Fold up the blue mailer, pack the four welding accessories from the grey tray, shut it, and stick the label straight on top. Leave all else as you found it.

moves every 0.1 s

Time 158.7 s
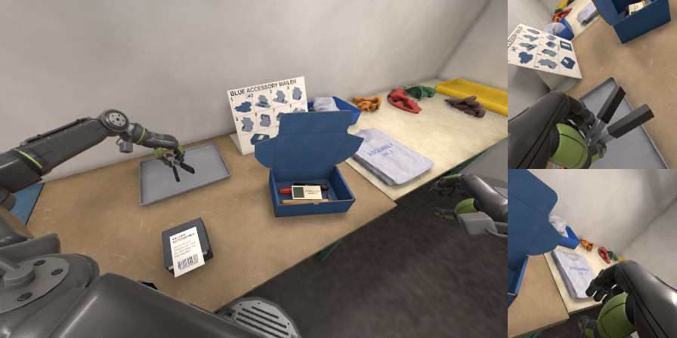C546 R609587304512591539528459587029t515525624i521569625m504569625r488569621l473571609e618608218 L432618368502600500413502451017t517469624i520433625m504441625r488442621l473441609e385563288 E518546

L554494501499493499500e510504516
L553493501498493499500t500471489m500507497e513504519
L553493501498493500500e515507520
L553494499499492500500e517508521
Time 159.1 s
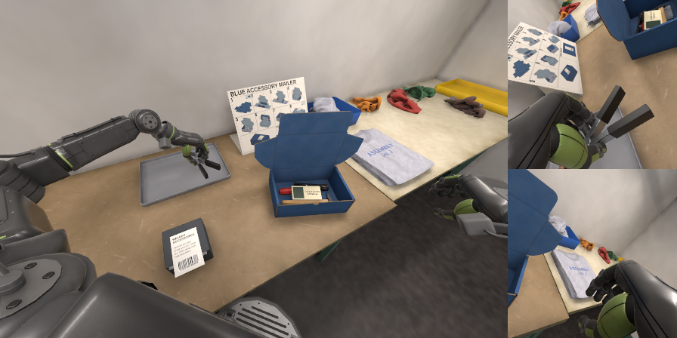C546 R608587304512591539528459587029t515525624i521569625m504569625r488569621l473571609e618609217 L455617369502600498419501442017t517469624i520433625m504441625r488442621l473441609e390566296 E518546

L551494495499491500500e517506520
L548494486498489499500e513503515
L546495477498488498500
L544495472498486497500t499472488r500504498
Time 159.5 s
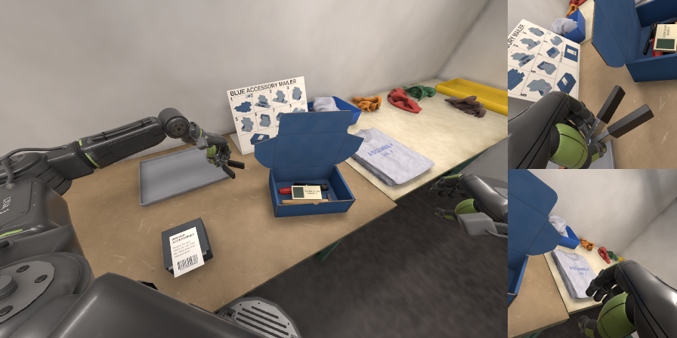C546 R608587304512591539528459587029t515525624i521569625m504569625r488569621l473571609e618608217 L476615364504600496429500430017t517469624i520433625m504441625r488442621l473441609e396568303 E518546

L542497469498485497500
L542497468498485497500
L543497469498485497500
L544497473498485498500
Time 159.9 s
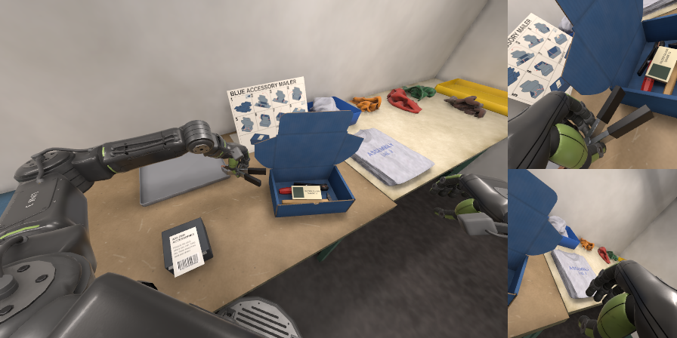C546 R608587304512591539528459587029t515525624i521569625m504569625r488569621l473571609e618608217 L495614351509600495446501416017t517469624i520433625m504441625r487442621l473441609e404572310 E518546

L545497478499486499500
L548498487501488501500
L551500495503489502500
L553500500504489503500e567506522
